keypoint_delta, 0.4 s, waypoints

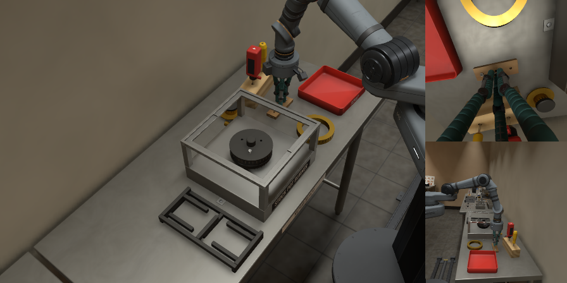R 177 1044 1200, -1 100 1, -15 1 -99, 10. Base. Camera 1087, -5 72 69, 100 7 0

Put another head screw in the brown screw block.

R499513501499501489502500508 B500500500
